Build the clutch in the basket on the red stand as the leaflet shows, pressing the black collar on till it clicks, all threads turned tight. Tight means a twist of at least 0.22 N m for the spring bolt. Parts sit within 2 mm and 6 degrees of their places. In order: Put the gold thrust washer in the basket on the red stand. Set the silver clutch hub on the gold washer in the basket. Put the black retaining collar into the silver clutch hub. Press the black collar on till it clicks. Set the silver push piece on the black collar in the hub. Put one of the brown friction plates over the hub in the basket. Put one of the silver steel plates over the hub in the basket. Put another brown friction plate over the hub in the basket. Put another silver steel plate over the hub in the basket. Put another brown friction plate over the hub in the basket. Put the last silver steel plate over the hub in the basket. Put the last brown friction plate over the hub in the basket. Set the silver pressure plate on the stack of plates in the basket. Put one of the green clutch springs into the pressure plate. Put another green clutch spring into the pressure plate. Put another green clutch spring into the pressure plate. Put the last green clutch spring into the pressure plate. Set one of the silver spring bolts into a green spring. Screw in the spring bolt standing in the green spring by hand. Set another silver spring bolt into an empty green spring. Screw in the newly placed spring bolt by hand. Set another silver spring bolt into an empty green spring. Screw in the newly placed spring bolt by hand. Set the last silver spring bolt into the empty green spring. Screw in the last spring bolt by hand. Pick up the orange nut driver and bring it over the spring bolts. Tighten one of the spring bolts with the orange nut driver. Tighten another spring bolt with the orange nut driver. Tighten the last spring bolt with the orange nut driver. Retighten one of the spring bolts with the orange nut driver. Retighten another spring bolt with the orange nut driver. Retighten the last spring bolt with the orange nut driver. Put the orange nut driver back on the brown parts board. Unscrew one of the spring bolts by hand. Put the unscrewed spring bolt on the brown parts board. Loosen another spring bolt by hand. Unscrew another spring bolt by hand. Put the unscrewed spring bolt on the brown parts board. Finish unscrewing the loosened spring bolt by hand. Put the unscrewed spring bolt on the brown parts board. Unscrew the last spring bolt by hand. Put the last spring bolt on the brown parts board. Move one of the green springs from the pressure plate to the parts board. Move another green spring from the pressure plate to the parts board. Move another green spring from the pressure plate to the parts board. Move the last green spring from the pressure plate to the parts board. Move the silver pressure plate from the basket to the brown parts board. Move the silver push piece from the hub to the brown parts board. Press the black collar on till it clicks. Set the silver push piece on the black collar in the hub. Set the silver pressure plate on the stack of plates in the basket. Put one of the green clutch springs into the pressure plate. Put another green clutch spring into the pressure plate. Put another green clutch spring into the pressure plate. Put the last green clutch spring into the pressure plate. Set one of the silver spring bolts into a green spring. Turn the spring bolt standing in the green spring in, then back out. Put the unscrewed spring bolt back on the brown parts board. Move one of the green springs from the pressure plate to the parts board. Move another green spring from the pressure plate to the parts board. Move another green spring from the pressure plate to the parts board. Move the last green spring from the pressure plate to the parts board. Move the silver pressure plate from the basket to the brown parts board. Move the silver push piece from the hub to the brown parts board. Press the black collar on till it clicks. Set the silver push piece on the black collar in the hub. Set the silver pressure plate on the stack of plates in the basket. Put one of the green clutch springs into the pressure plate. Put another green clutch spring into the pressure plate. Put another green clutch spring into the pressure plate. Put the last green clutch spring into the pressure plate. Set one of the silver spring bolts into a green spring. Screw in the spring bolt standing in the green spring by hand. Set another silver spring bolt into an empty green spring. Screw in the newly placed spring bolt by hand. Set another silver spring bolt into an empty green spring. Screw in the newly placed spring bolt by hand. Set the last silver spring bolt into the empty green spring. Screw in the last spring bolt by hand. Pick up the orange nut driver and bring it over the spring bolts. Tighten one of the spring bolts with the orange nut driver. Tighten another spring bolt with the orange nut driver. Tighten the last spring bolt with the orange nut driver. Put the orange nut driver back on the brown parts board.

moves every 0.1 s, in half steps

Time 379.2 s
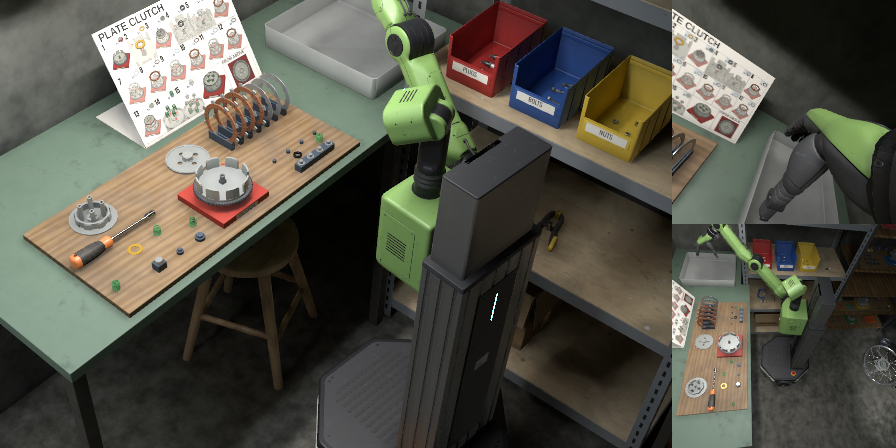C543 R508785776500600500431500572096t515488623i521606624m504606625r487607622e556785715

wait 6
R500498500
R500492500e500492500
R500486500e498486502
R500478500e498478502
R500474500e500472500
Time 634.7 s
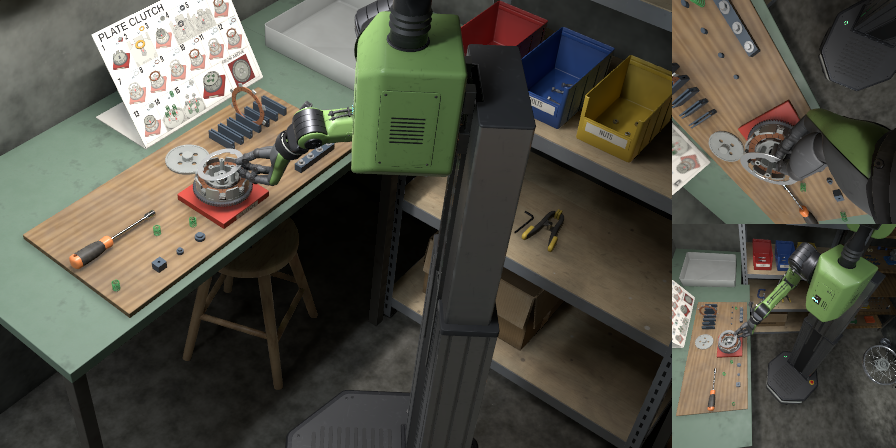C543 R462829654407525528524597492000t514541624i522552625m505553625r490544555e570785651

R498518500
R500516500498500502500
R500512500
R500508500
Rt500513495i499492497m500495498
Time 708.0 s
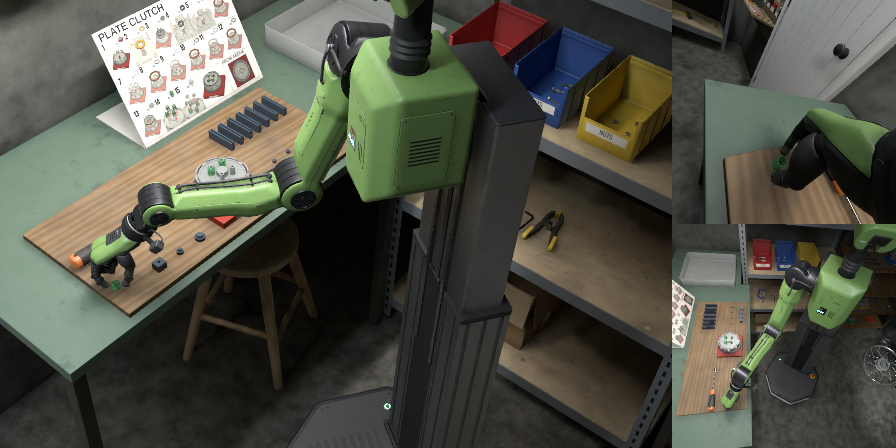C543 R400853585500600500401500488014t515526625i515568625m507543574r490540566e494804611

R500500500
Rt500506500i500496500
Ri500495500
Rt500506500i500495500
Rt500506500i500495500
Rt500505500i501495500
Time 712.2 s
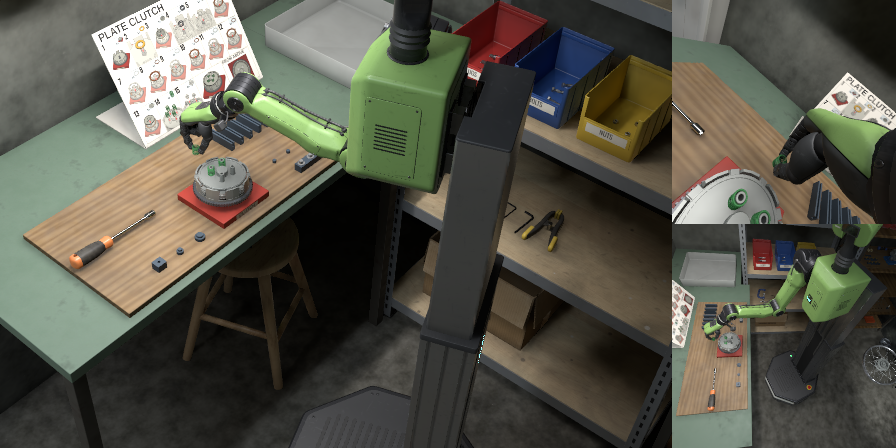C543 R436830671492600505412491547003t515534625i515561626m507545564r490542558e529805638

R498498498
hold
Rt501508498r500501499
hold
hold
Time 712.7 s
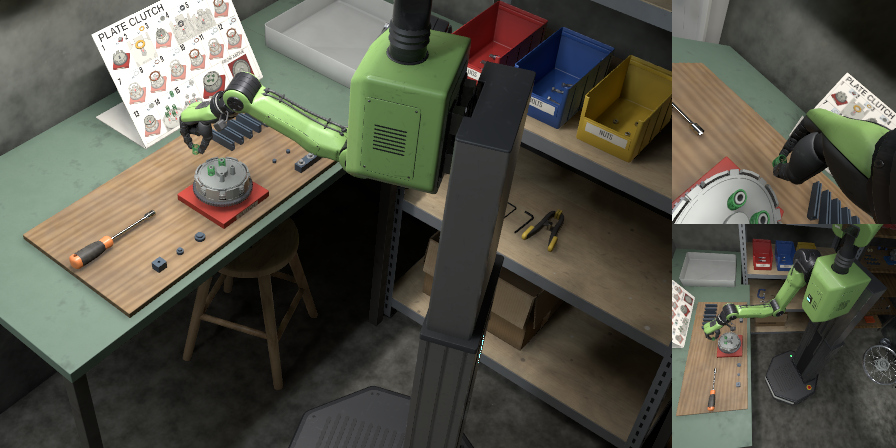C543 R435830671492600505412491547003t515534625i515561626m507545564r490542557e528805638

hold
hold
hold
R510494491
R523488483498500498500
R544478469498500496500
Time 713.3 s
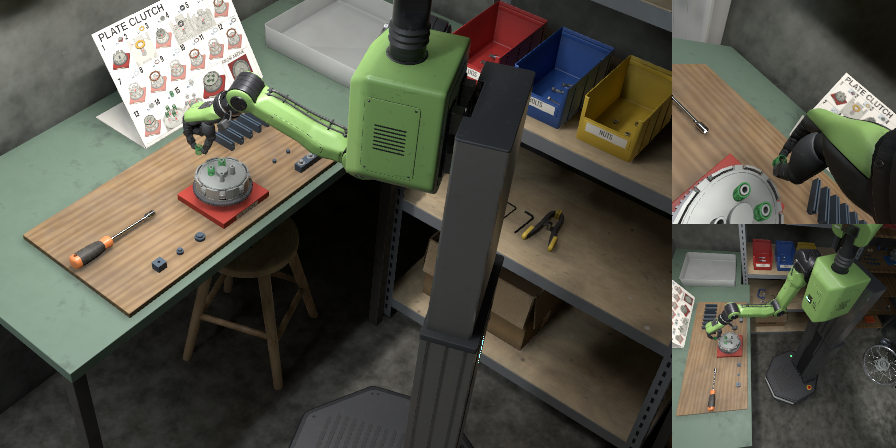C543 R438829668493600504412492547003t515534625i515561626m507545564r490543557e530805637

R560472459496500494500
R572478454496500492500
R574490456493500490500
R560498467495500490500
R539498480
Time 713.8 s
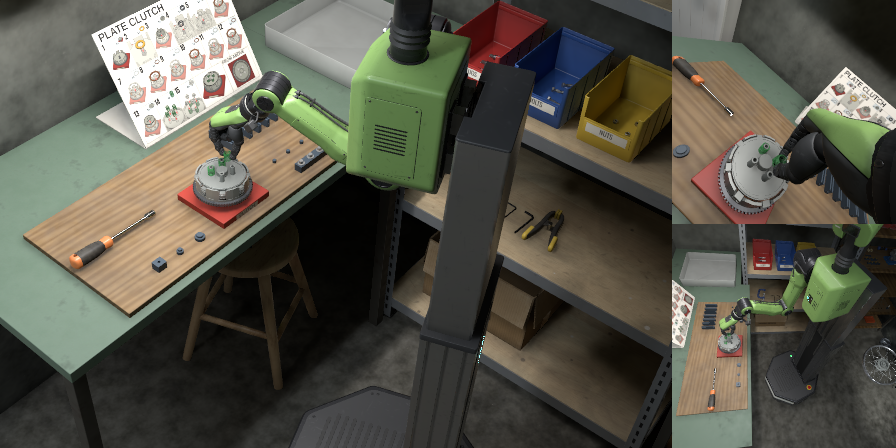C543 R455825658499600500412499547003t515534625i515561626m507545564r490543557e541808632

R518500491
hold
R500500500500500498500
hold
hold
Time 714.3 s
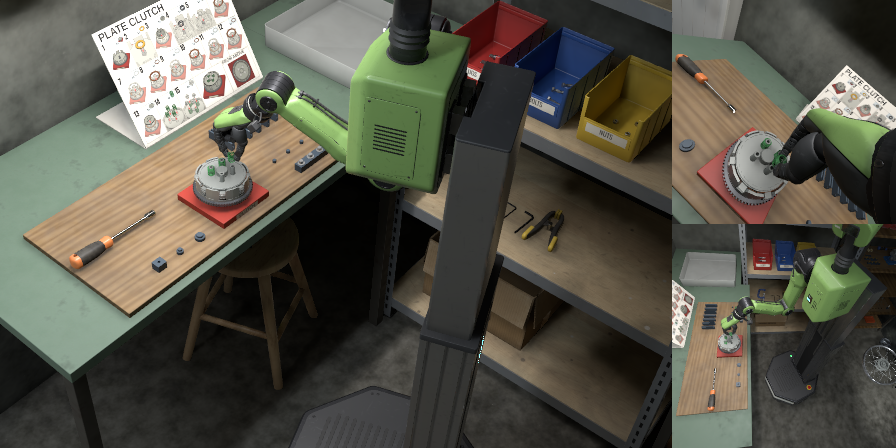C543 R457825658500600500412500547003t515534625i515561626m507545564r490543557e543808631

hold
R500502498502498504500
R502506498504496506500
R504510498506496508500
R504510500507494512500
R504508498509494512500
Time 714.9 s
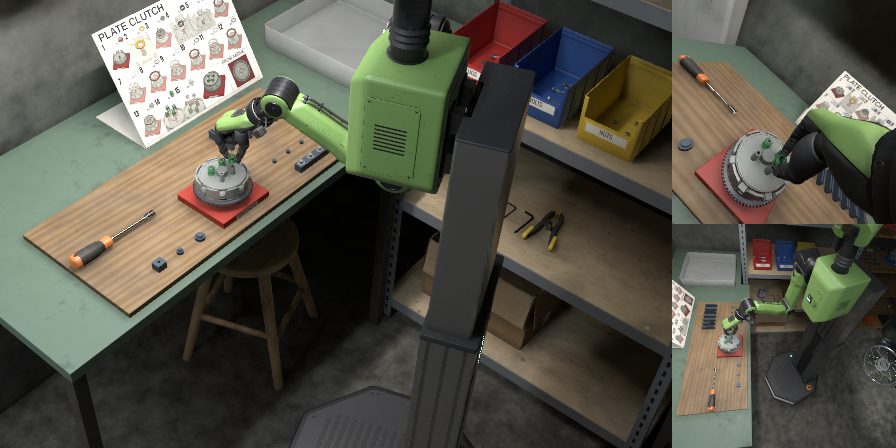C543 R457826658494600504410493544003t515534625i515561626m507545564r490543557e547808630

R506506498509494512500
R506506496509494512500
R506506496509494512500
R508506496507494510500
R506506496507496510500
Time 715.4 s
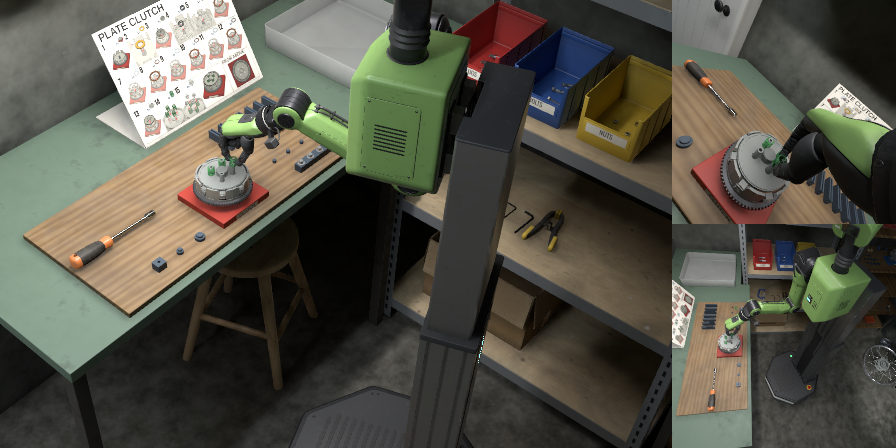C543 R458828657484598510409482538003t515534625i515561626m507545564r490543557e556808628

R502508498
R500510500
R496506502500500498500
R494502502498500496500
R494500502498502496500
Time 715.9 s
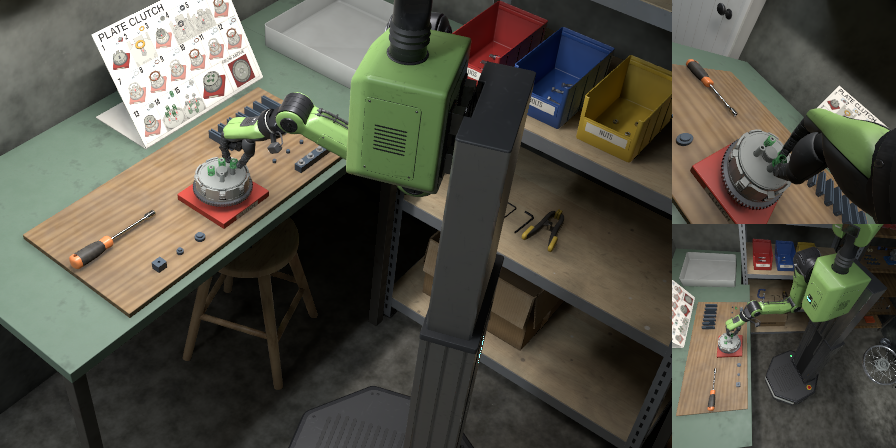C543 R458829657483598511409480537003t515534625i515561626m507545564r490543557e557808627

R494500502496502496500
R496500502496502494500
R496500500496504492500
R496500500493504490500
R496502502493504488500
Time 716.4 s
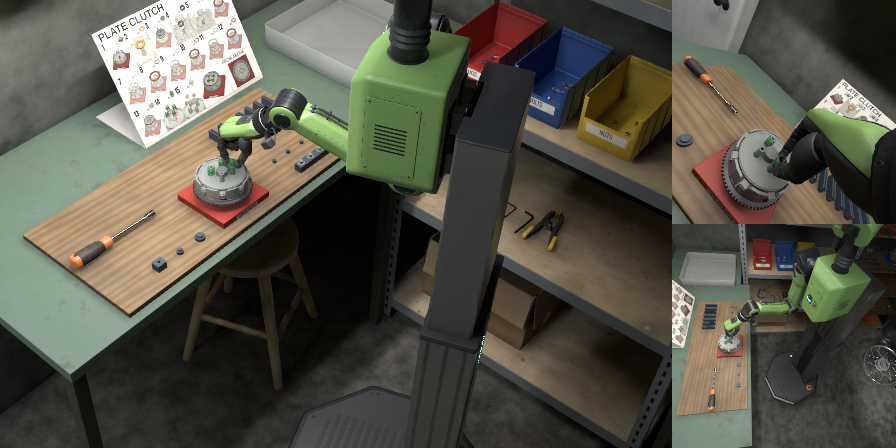C543 R457829658489599507409487540003t515534625i515561626m507545564r490543557e552808628

R496502502493504488500
R498502502493504488500
R498504500493504488500
R500506500495504490500
R500510500498502494500
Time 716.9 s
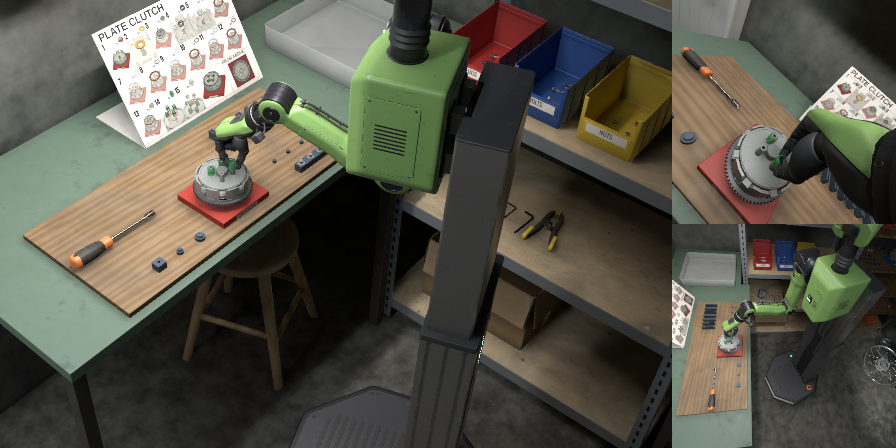C543 R457830658499600502410498544003t515534625i515561626m507545564r490543557e546808630

R500512500
R500510500
hold
hold
R500504500500500498500
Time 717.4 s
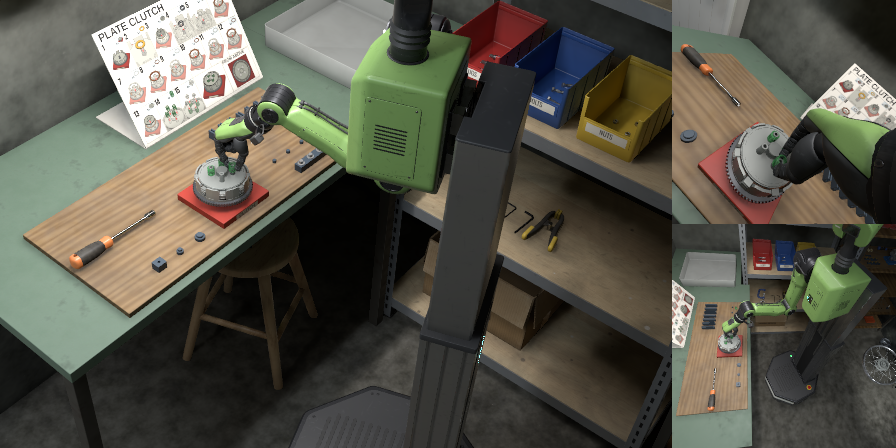C543 R457832658500600502410499544003t515534625i515560626m507545564r490543557e546808630

hold
hold
R500500500500500500500
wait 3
Rt501507498i501493498
Rt500503499i500497499
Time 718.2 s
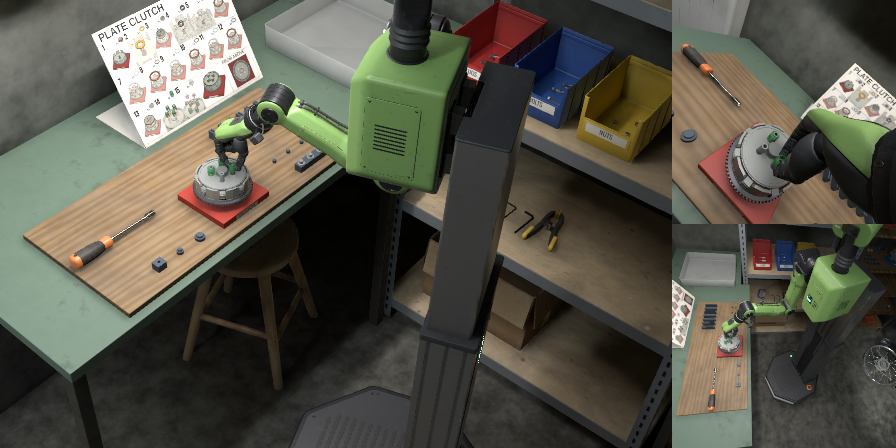C543 R457832658500600502410499544003t515534625i515560626m507545564r490543557e546808630

Rt500499500i500501500
Rt500498500i500502500
Rt500497500i500503500
Rt500496500i499504500
Rt500494500i499507500m500500502r500499503
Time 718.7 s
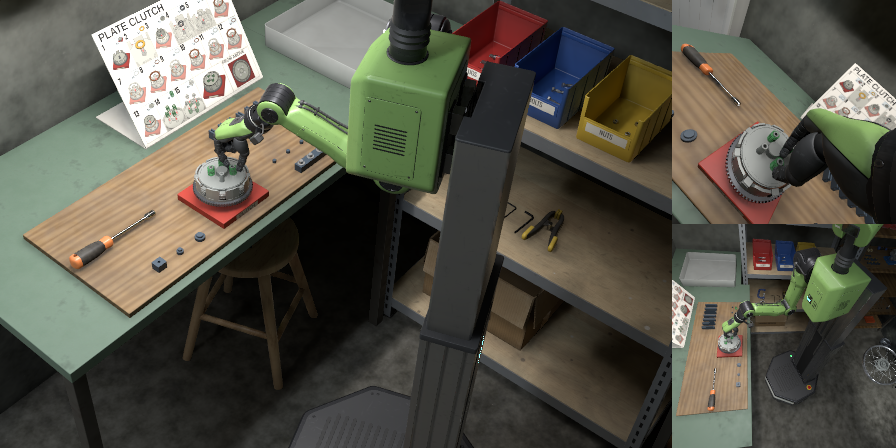C543 R457832658500600502410499544009t515530625i515563626m507545564r490543557e546808630

Rt500496500r500498506
Ri500505500m500497505r500498507
Rm499498505
Rt500501500m499500503r500500503
R500494500t500501499i500502500m500500502
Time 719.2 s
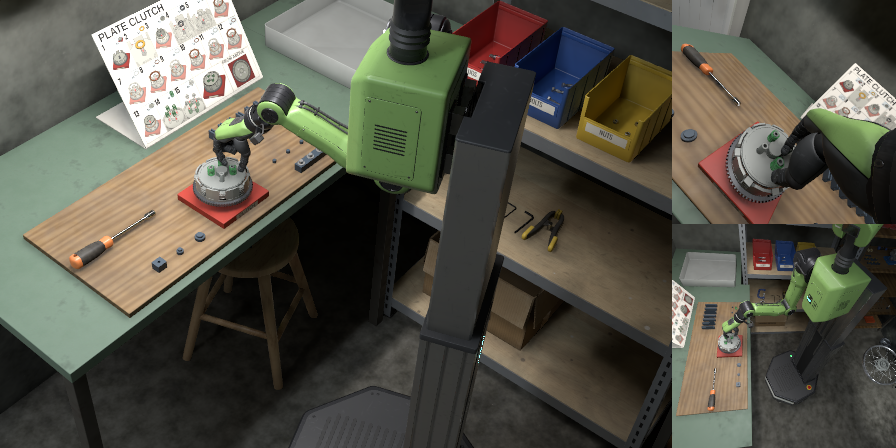C543 R457832658500600502410499544014t515527625i515568625m506543570r490540564e546808630

R500488500m500500502
R500476500500502500500i500499500m500500502r500500501
R500464500i500497500m500500502
R500462500m500500502
R500472500i500497500m500501502
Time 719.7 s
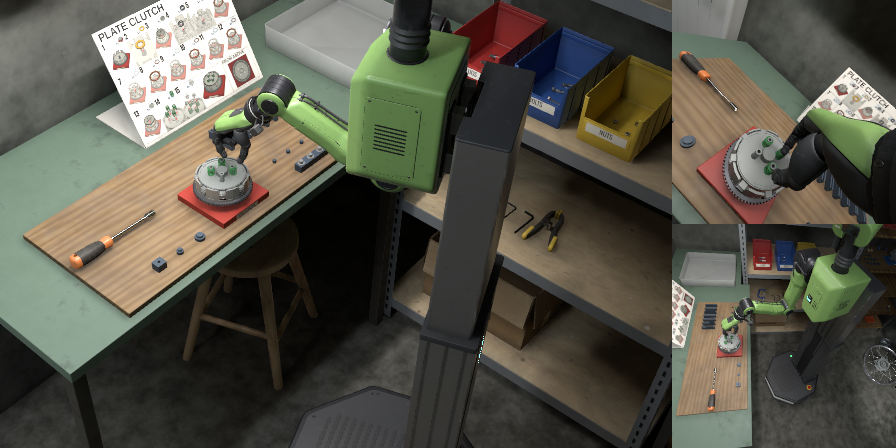C543 R457825658500600502410499544013t515528624i515568625m506542573r490541566e544808631

R500486500
hold
hold
hold
B500500497
B500500487
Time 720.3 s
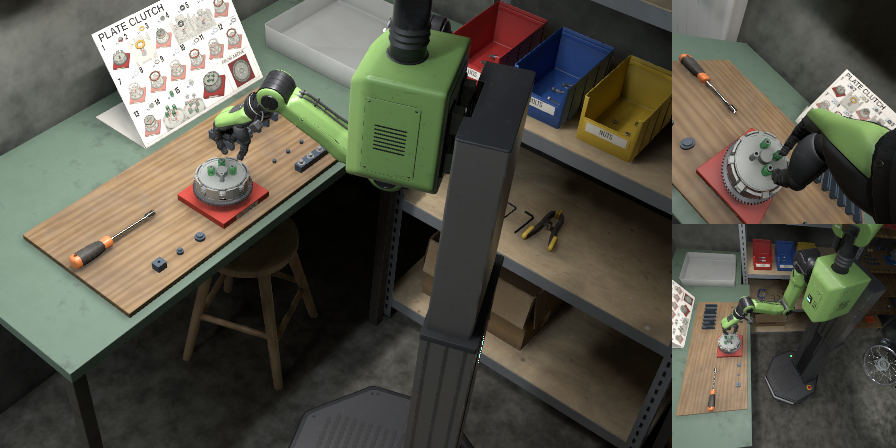C543 R457824658500600502411499545012t515528624i515566625m506543574r490541566e543808631

B500500470
R502500502500502500500 B500500453
B500500440
B500500432
B500500429
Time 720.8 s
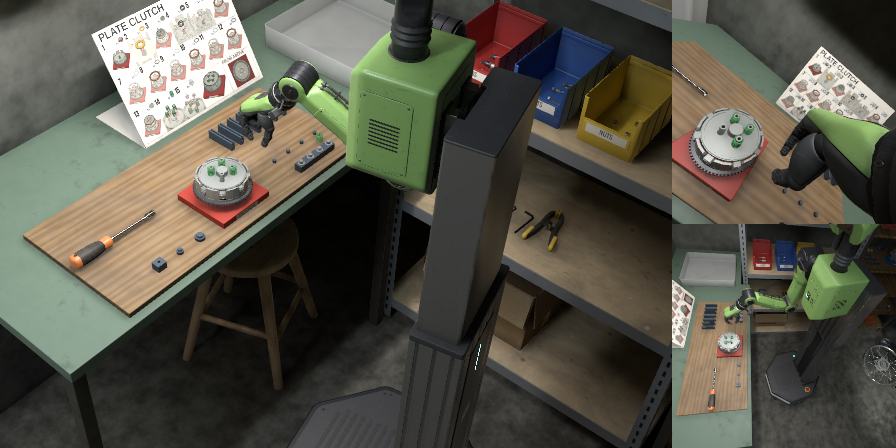C543 R473824673500600502420499560012t515528624i515566625m506543574r490541566e553808632

B500500432
B500500441
B500500454
B500500470
B498500487
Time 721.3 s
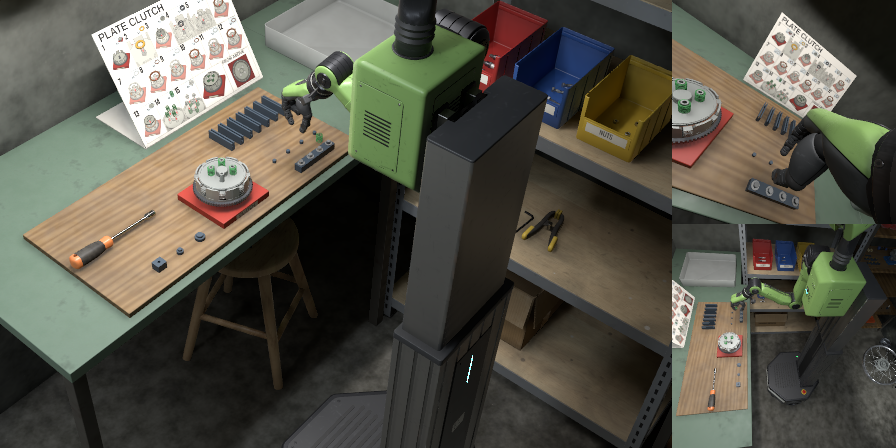C543 R493824686501600502433499574012t515528624i515566625m506543574r490541566e564808630

R498500498 B489500498
R498498498 B474500502
B462500501
B459500500
B468500500
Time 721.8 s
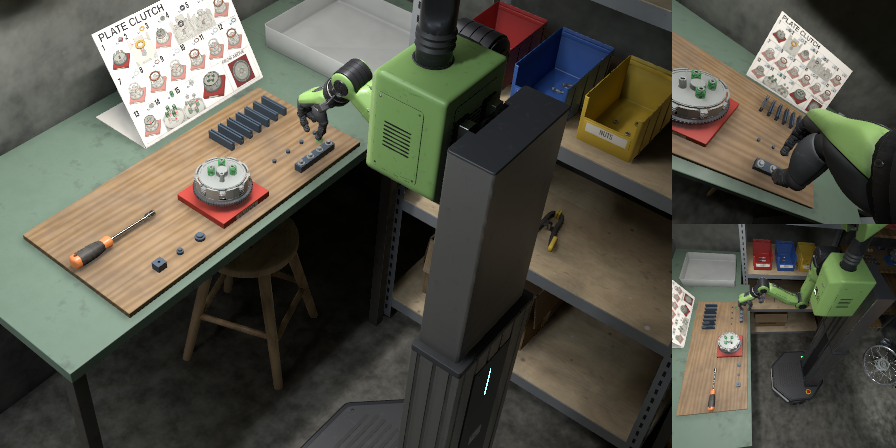C543 R504823677501600502433499574012t515528624i515566625m506543574r490541566e574808622

R498502502500500500500 B484500501
B497500510
B501500526
B501500545
R502496494 B500500559
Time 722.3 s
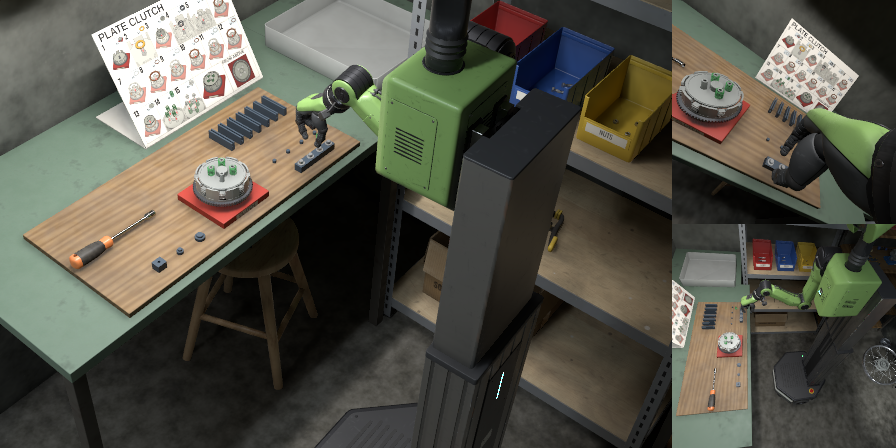C543 R499824671501600501428500569012t515528624i515566625m506543574r490541566e573808620

R502496494500498500500 B500500566
B500500567
R496502502 B500500561
R498502502500500500500 B500500549
B500500532
